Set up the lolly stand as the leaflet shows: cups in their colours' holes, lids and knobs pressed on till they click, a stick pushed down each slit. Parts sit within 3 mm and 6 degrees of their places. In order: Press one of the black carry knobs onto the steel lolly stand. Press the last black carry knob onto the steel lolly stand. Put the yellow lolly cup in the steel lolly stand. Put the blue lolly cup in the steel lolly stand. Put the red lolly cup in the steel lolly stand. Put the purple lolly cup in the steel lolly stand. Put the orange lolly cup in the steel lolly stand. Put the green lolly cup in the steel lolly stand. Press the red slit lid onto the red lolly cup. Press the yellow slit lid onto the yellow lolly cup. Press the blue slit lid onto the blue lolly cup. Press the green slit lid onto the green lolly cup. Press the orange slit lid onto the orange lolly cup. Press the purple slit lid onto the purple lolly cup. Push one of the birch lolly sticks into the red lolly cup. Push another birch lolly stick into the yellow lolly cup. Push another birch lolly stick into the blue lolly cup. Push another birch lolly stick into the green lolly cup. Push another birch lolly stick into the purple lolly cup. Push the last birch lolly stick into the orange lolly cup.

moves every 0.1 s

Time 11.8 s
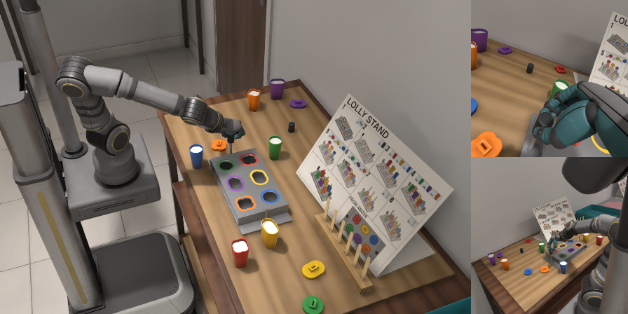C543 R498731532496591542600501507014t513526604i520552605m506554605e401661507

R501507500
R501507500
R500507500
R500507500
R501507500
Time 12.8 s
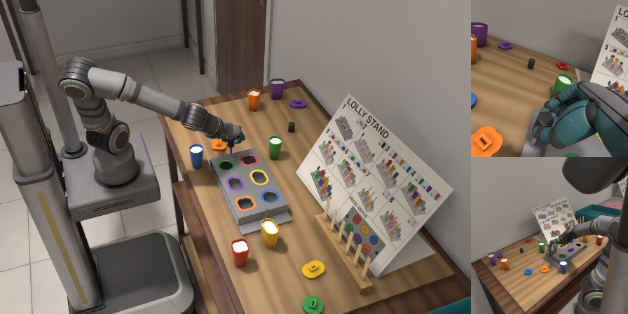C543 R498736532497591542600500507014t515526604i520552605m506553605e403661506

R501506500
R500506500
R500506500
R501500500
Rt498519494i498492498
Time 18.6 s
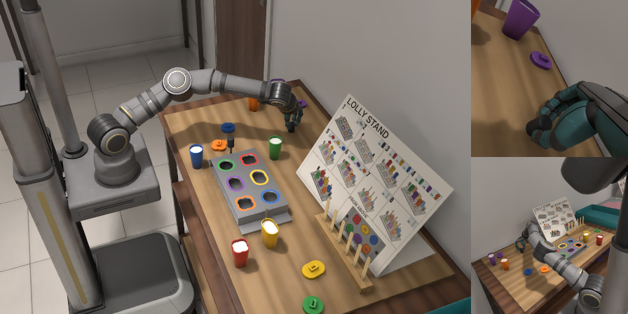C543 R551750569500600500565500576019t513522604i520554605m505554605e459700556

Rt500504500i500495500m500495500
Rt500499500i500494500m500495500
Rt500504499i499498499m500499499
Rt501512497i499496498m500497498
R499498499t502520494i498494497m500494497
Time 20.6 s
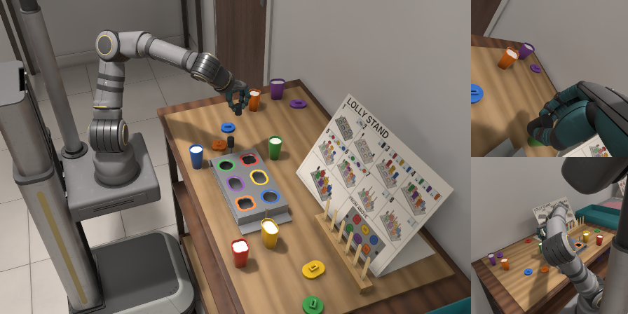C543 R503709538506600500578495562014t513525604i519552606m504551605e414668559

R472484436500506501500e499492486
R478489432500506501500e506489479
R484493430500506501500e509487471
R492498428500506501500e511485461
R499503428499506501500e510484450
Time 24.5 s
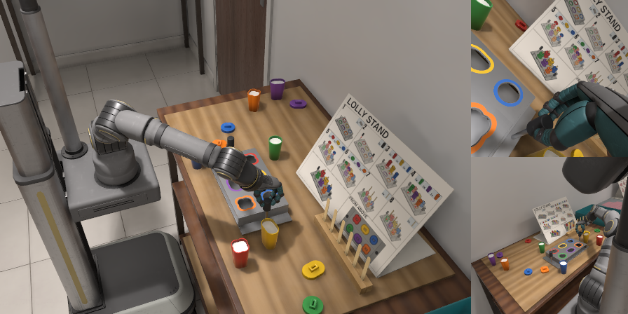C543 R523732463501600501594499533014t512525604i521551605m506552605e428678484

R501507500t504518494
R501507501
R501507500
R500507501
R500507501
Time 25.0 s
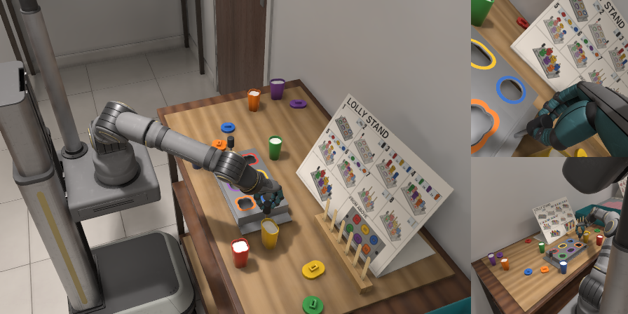C543 R523735463501600501594499533014t513525604i521551605m506552605e428679483

R500506501
R500507501
R500507501
R500508501500500501500
hold
hold
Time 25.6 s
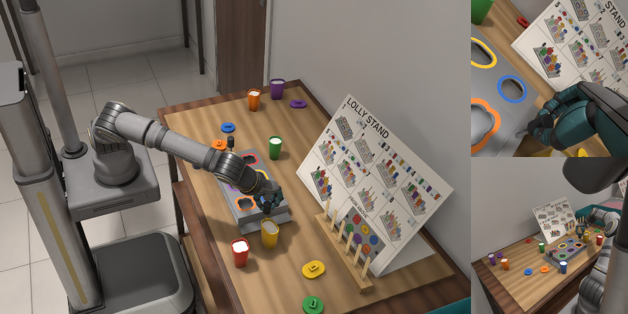C543 R523735463502600500594498533014t513525604i521551605m506552605e428679483

R501500500
hold
R501500501500500500500
hold
hold
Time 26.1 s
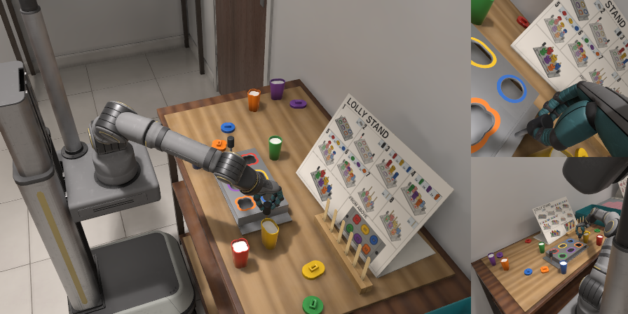C543 R523735463502600500594498533014t513525604i521551605m506552605e428679483

hold
R500499501
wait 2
Rt503514496i498492497m499493497
Rt501505499i499497499m500498499
Rt500499500i500501500m500501500
Rt500499500i500501500
Rt500498500i500502500m500502500
Rt500498500i500502500m500502500
Rt500495500i500507500m500507500
Rt500490500i500511500m500512500
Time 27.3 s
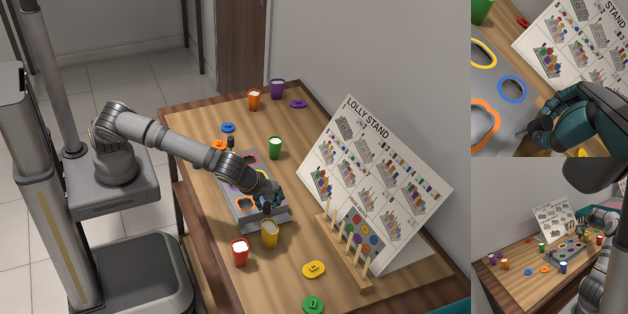C543 R523735463501600500594498533026t512520604i520558606m505558605e428679483

Rt500486500i500515500m500515500
hold
Rt500494500m500506500
hold
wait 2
R501498500500500501500
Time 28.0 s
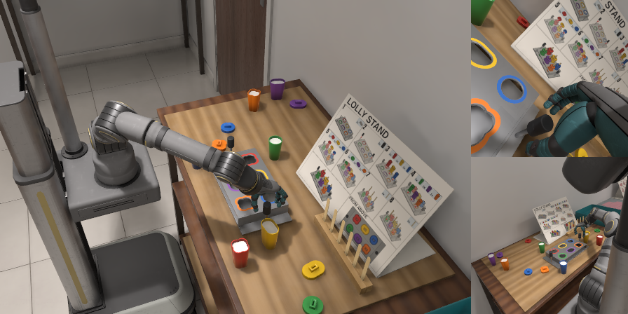C543 R523735463501600500594498533051t512507605i520571606m506571605e428679483

R501489500
R501480497500499501500
R502479484500496500500
R503485469500493501500
R504497459500491501500
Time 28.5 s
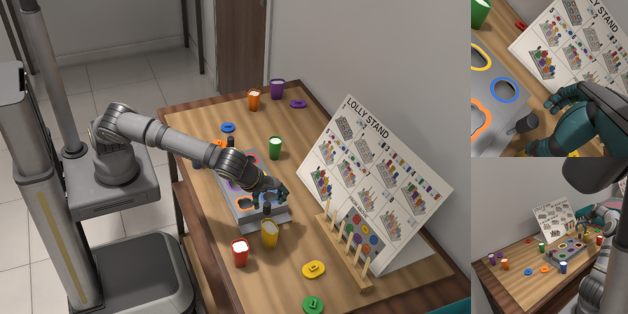C543 R523729459501600500593499536051t512507605i520571606m506571605e431681483

R504505459499491501500
R503507472499494501500
hold
hold
R500500499
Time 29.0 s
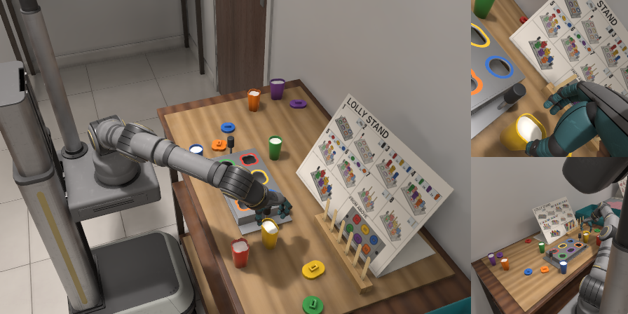C543 R524731448499600500590501544051t512507605i520571606m506571605e439692479

hold
hold
R500510500500500499500t500506500i500495500m500495500
R500520499
R500527499t500506500m500495500
R500526500t500504500i500495500m500495500
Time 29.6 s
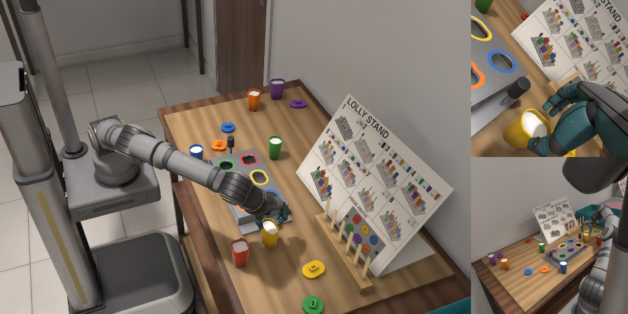C543 R524735447500600500590500544041t512513605i520566606m505566605e438692478

R500520500t500504500i500495500m500495500
R500513501t500504500i500494500m500495500
R501507501t500504500i500494500m500494500
Rt500501500i499498500m500499500
Rt501507499i499497499m500498499
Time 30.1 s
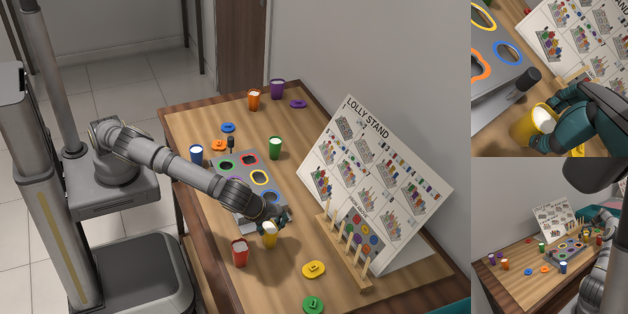C543 R524741447500600500590500544033t512515605i520560606m505561606e437693477

R500500500t501513497i499495498m500496498
R500492500t501516496i499493498m500494497
R499482501m500494498
R494468505t501515497i499491499m499492498
R486458511500501500500
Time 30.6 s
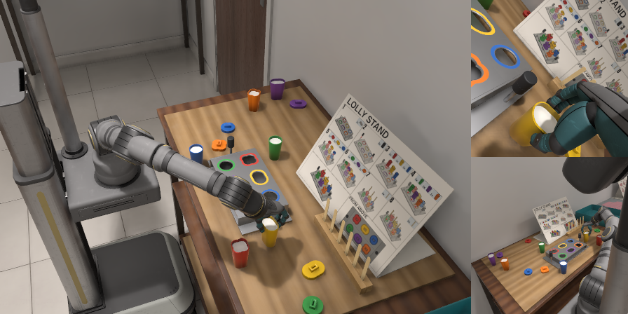C543 R523737447500600500590500544031t512517604i520560605m505561605e437692477

R476454522500502500500
R469456533500503500500
R468465547501503500500
R471475557501504500500e457453536
R481486565
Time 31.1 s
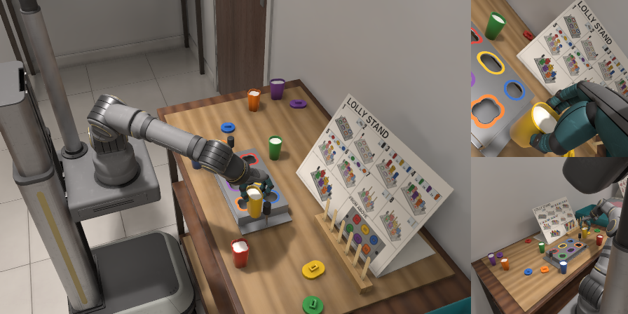C543 R513720461501600500592499540031t512517604i520560606m505560605e422673487

R491495569500504501500
R503503570500503501500
R512508569500504501500
R519512563
R522515556501503500500
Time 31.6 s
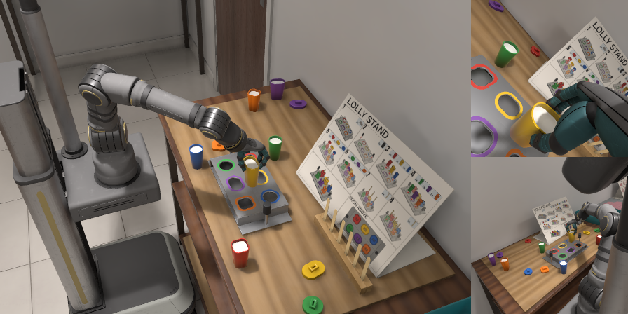C543 R514721489500600500594500535031t512517604i520560606m505560605e417663502

R519517541
R515517528
R509512515500501500500
hold
hold
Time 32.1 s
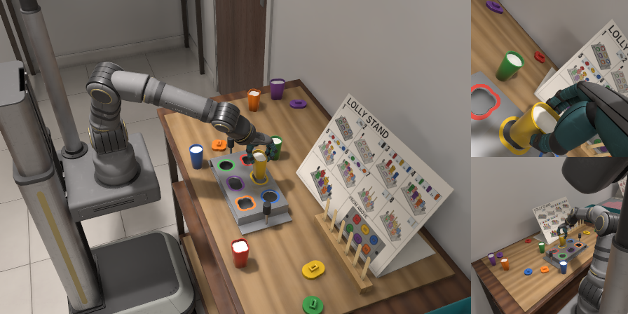C543 R520727501500600500594500533031t512517604i520560606m505560605e421664504

hold
R500500500
hold
R501503500501499500500
R501507500503498500500
R501513499
R501517499
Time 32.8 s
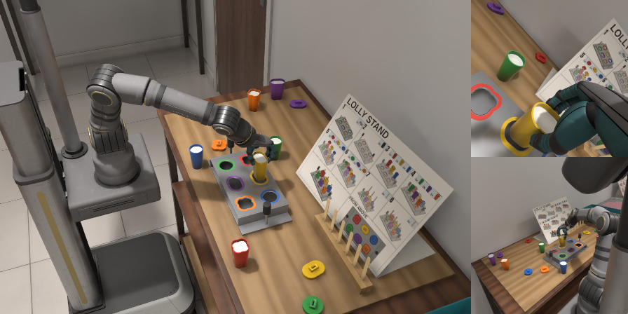C543 R520729501500600502594499534031t512517604i520560606m505560605e421665502

R501520500501499501500
R501521500
R500519500
R500516500
R500511501
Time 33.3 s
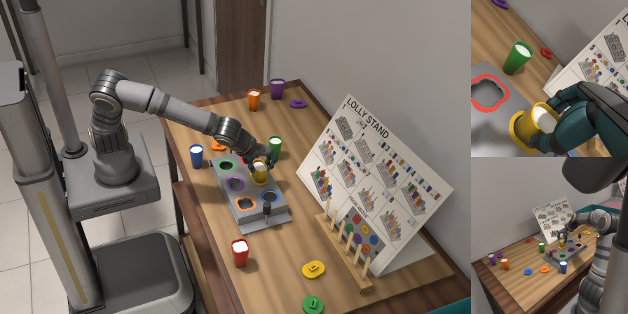C543 R520737501499600503594499535031t512517604i520560606m505560605e423667499

hold
hold
hold
Rt500512498i500494499m500495499
Rt500504500i500498500m500498500
Rt500499500i500501500m500501500
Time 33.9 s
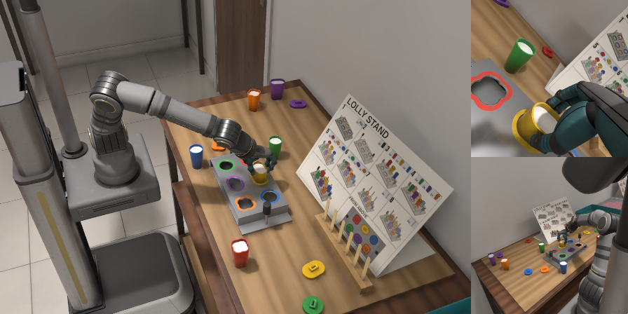C543 R520738501500600503594499535031t512516605i520560606m505560605e423667498

Rt500499500i500501500m500501500
Rt500499500i500502500m500502500
Rt500498500i500503500m500502500
Rt501495500i500507500m500505500
Rt501490500i500511500m500511500
Rt501492500
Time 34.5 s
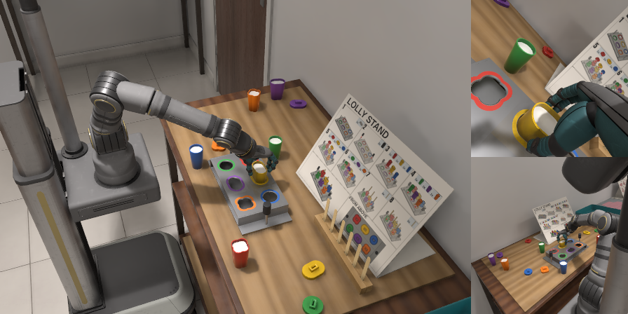C543 R520739501500600503594499535049t513508605i520570606m505570606e423667498

hold
hold
hold
R500498500i500501499
R500488500
R500478500
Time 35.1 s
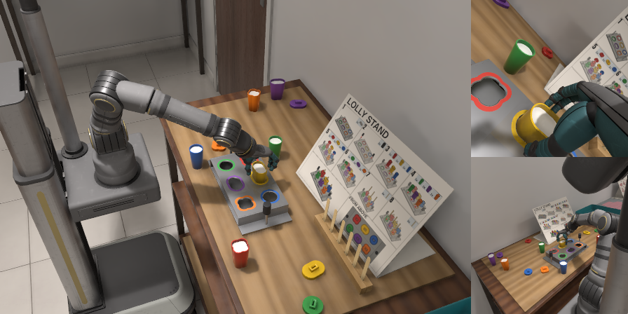C543 R520737501500600503594499535056t513505605i520574605m505573605e423667499

R497475502501497500500
R491479505502492501500
R478485510504487502500e486497498
R466490516505482503500e480496500
R455493521505480504500e475493505
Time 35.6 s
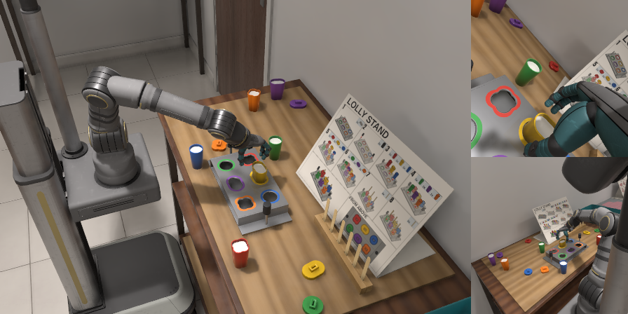C543 R512729504497600507587499548056t513505605i520574605m505573605e419665500

R450495525505478504500e474491512
R446497526505478504500
R445499527505478505500
R444501527505478506500
R445502528505478506500
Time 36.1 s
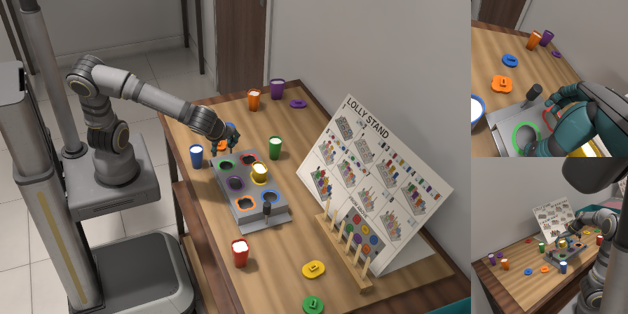C543 R490728515489599511569500573056t513505605i520574605m505573605e408661507

R446503527505478507500
R450504525504478506500
R460506520503480506500
R471507514502483505500
R484506508502489504500
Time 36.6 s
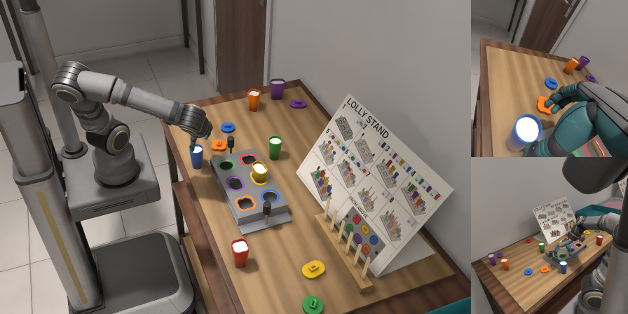C543 R473730524479597511546500589056t513505605i520574605m505573605e399662503

hold
hold
hold
hold
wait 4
R500510501t500505500i500494500m500495500
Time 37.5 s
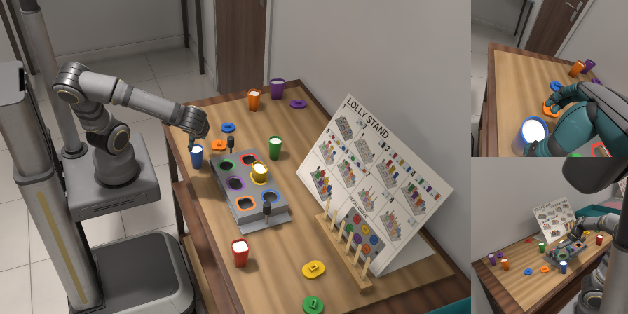C543 R472731525477597511544500590056t513505605i520574605m505573605e400663503

R500520501500499501500e509498504
R500527502i500494500m501495500e512497505
R501526501t500504500i500495500m501495500e513498505
R501519501t500504500i500495500m500495500e509499502
R501513500t500504500i500495500m500495500e506499501
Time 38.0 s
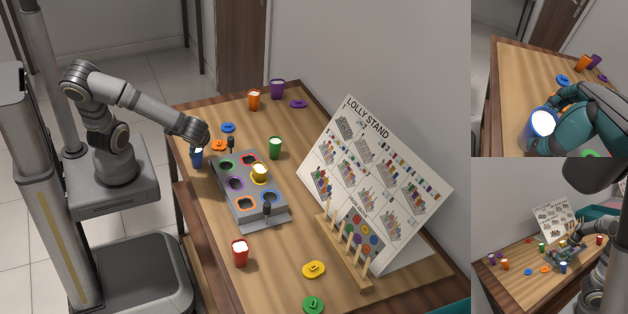C543 R472740525476596511543500590040t513512605i520565605m505565605e404662504

Rt500504500i500495500m500495500
Rt500499500i500496500m500495500
Rt500503499i500499500m500498499
Rt500510499i499498500m500497499
Rt501517497i499496499m500495498
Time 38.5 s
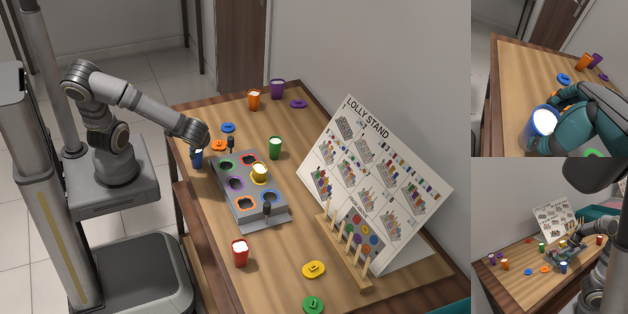C543 R472741525476597511543500590037t513513604i520562605m506562605e405662504

R501499500i499494499
R501492499500501500500t500516497i499492499m499492498
R501484497500502500500m499491498
R502475489500507500500
R504471478500512500500
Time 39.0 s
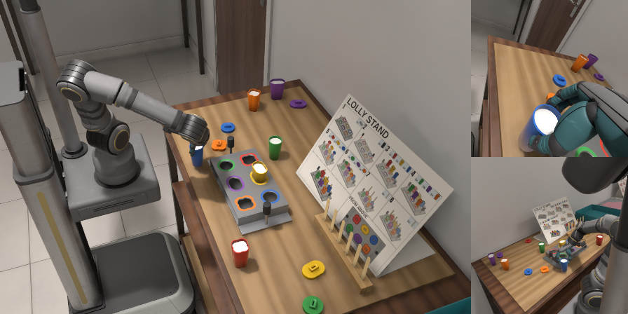C543 R472736523477597512547500588035t513514604i520562605m505562605e403662504

R512470463500517500500e489500501
R521472452500520500500e502498504
R532476447500521500500
R540480447500521500500
R547485450500520500500
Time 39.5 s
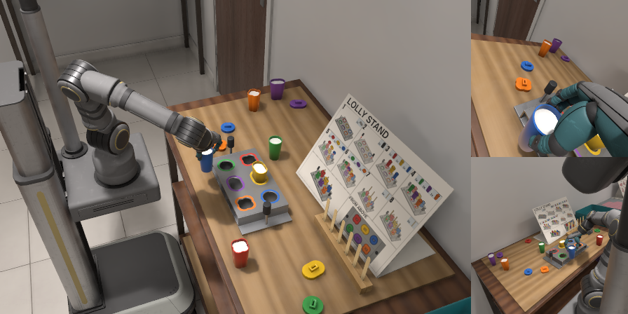C543 R482726504481596518569500572035t513514604i520562605m505562605e404662504

R553489454499519500500
R558493458499518500500
R562496463499518500500
R565499468500518500500
R566502472500517500500
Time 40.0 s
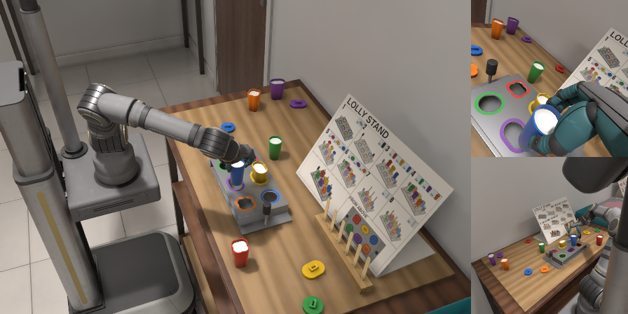C543 R506723488486596523585500552035t513514604i520562605m505562605e417670490

R564505477499516499500
R558508481499515499500
R546511488499513499500
R533513492499511499500
R519510497499507499500
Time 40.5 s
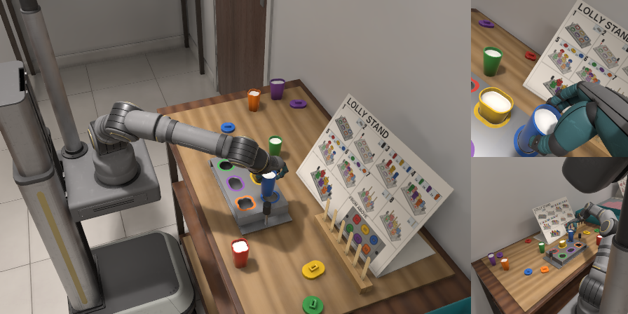C543 R525727481490596524593500536035t513514604i520562606m505562605e433680485

R509506499
hold
R501501501500501500500
hold
hold
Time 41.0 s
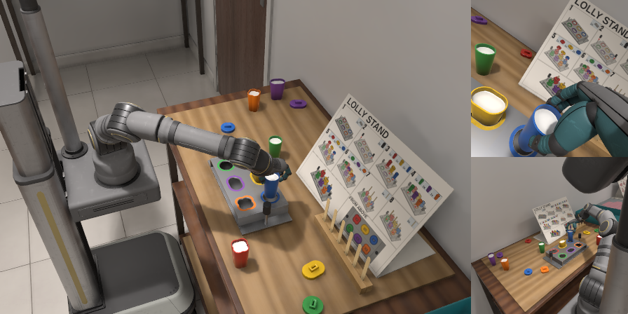C543 R527728481491597524594500533035t513514604i520562606m505562605e434681485

hold
R500504501500500499500
R499509502500500498500
R499515502
R500518501500500498500
R500520500
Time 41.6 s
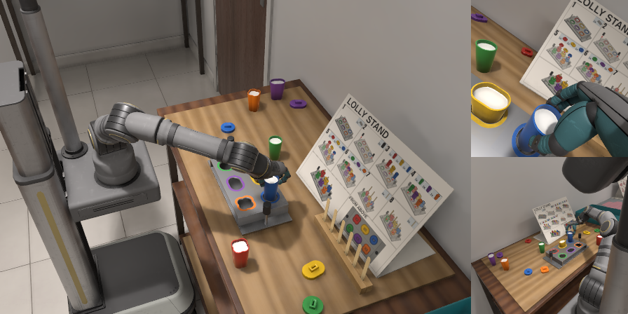C543 R527732481493597525594498533035t513514604i520562606m505562605e433681484

R500520500
R500517500
R500513501
hold
hold
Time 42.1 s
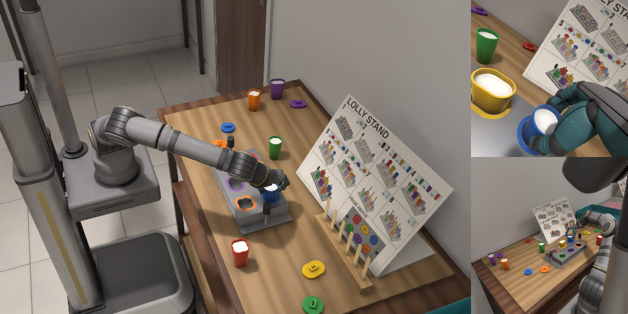C543 R527738481494597525594498533035t513514604i520562606m505562605e433682483

R501501500
hold
hold
hold
Rt500508499i500496499m500496499
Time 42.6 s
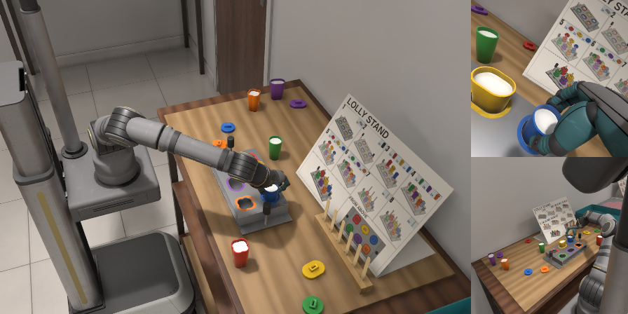C543 R527739481494597525594498533035t513514604i520562605m505562605e433682483

Rt499500500i500499500m500499500
Rt500499500i500501500m500501500
Rt500499500i500502500m500502500
Rt500499500i500503500m500503500
Rt500498500i500503500m500503500
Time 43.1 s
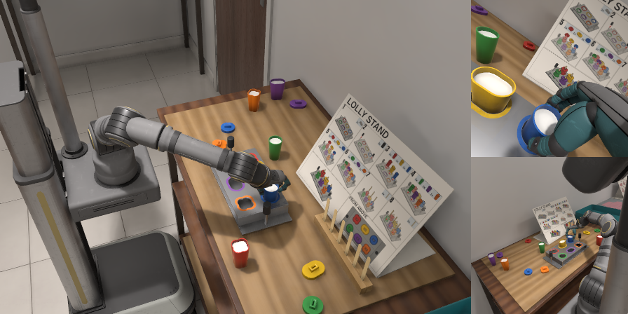C543 R527739481494597525594498533041t512512604i520565606m505565606e433682483

Rt500492500i500509500m500508500
Ri500509500m500508500
Rt500495500
hold
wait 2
R500493501
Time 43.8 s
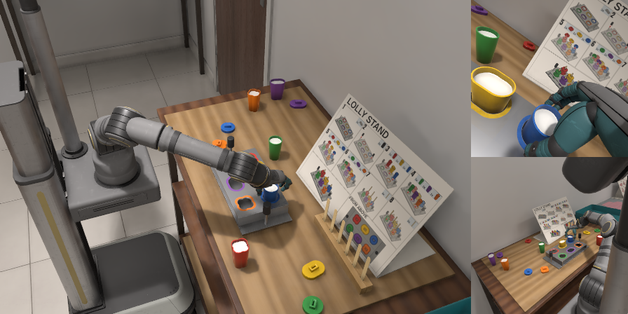C543 R527739481494597525594498533056t512505604i520574606m505573606e433682483

R500482501
R498474496
R495473488498500499500
R489477475496501499500e490496498
R482482460493502498500e487497495
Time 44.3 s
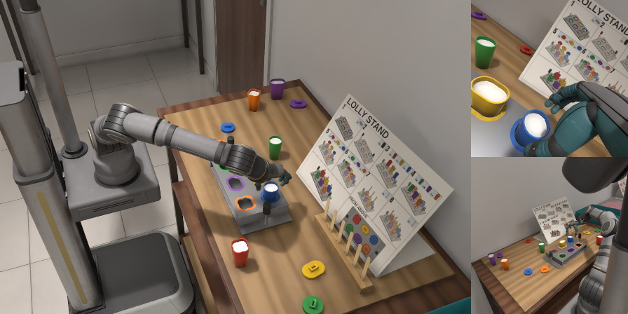C543 R525730478494597523594498533056t512505604i520574606m505574606e432680484

R477486448492502498500e485500492
R474489442492502498500
R473491440492501499500
R473494440493501499500
R473498439493502499500
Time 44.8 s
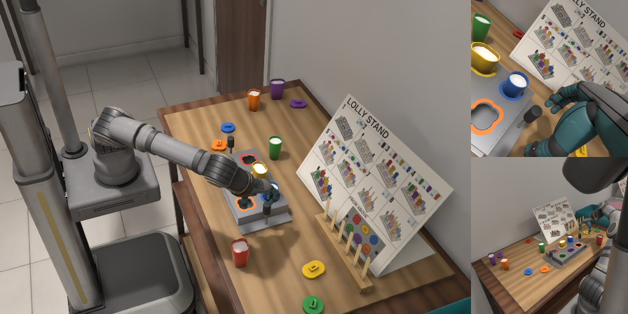C543 R515726455497599512595499531056t512505604i520574606m505574606e426681480

R473502439492502498500
R475508445492502498500
R479515455492502499500
R486517470494501499500
R493512484
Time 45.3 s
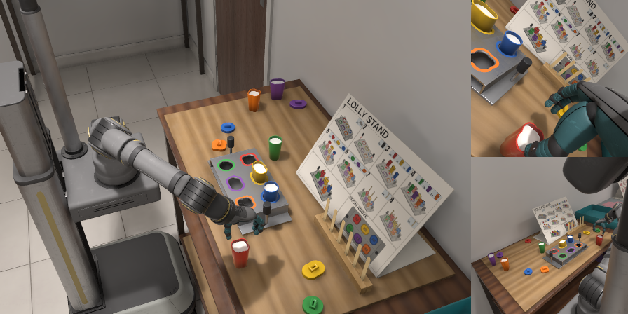C543 R505729433500600502596500528056t512505604i520574606m505574606e424686475

hold
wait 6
R500499501
hold
hold
hold
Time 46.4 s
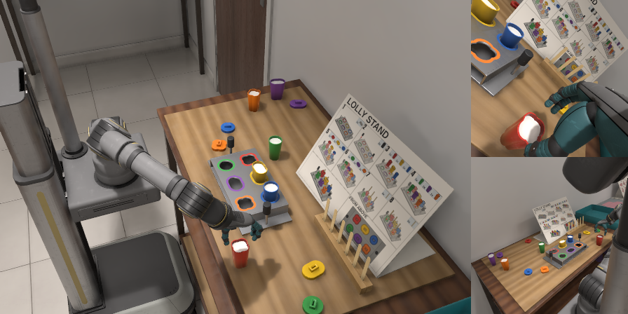C543 R504731432500600501596500528056t512505604i520574606m505574606e423686475

R501510501499499500500t500504500i500498500m501497500
R501520502499498500500t500506500i500496500m501495500
R501527501i500496500m500495500
R501525501t500505500i500496500m500495500
R500519500t500504500i500495500m500494500
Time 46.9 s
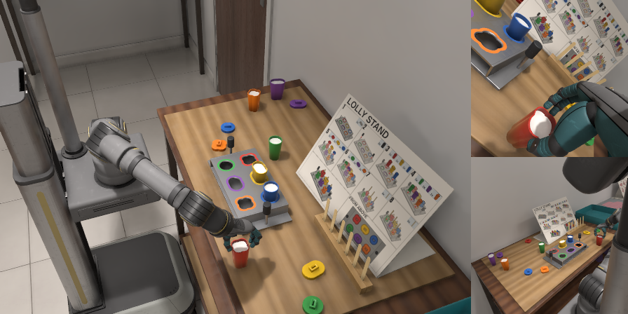C543 R504739432500600500595500530045t512511604i520569606m505567606e423687474

R500513501t500504500m500494500
Rt500504500i500495500m500494500
R501503501t500504500i500495500m500494500
Rt500499500i500494500m500499499
Ri500494500
